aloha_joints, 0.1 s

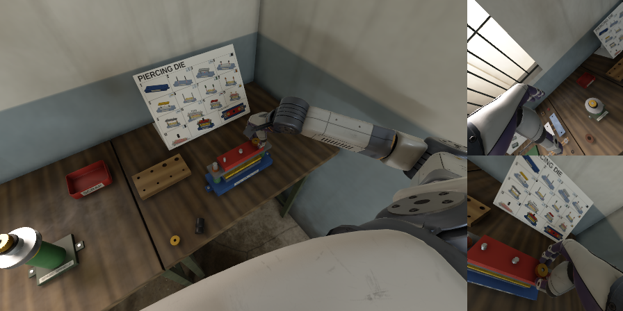R joints 26 62 -39 122 36 -69 49, 501 -286 992, 2 0 -100, 100 2 2, 30, tips 15 23 124, 24 68 125, 7 70 125, -10 42 56, -22 42 51. L joints -1 86 58 103 92 -110 11, 357 514 1380, 0 0 -100, -100 0 0, 96, tips 15 12 123, 21 -106 124, 4 -106 125, -13 -107 122, -28 -104 102. Torso joints 811. Base. Head -24 53. Camera 117 -30 1514, 55 -24 -80, -41 -91 0
[-0.011, 1.509, 1.006, 1.798, 1.602, -1.921, 0.186, 1.00, 0.015, 0.012, 0.123, 0.021, -0.106, 0.124, 0.004, -0.106, 0.125, -0.013, -0.107, 0.122, -0.028, -0.104, 0.102, 0.448, 1.083, -0.673, 2.129, 0.622, -1.200, 0.855, 0.32, 0.015, 0.023, 0.124, 0.024, 0.068, 0.125, 0.007, 0.070, 0.125, -0.010, 0.042, 0.056, -0.022, 0.042, 0.051, 0.811, 0.000, 0.000, 0.000, -0.420, 0.929]

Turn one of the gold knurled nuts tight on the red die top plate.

[-0.012, 1.509, 1.005, 1.797, 1.602, -1.920, 0.185, 1.00, 0.015, 0.012, 0.123, 0.021, -0.106, 0.124, 0.004, -0.106, 0.125, -0.013, -0.107, 0.122, -0.028, -0.104, 0.102, 0.492, 1.180, -0.711, 2.036, 0.986, -0.922, 0.313, 0.32, 0.015, 0.024, 0.124, 0.024, 0.069, 0.125, 0.007, 0.070, 0.125, -0.010, 0.041, 0.060, -0.021, 0.040, 0.054, 0.811, 0.000, 0.000, 0.000, -0.420, 0.930]
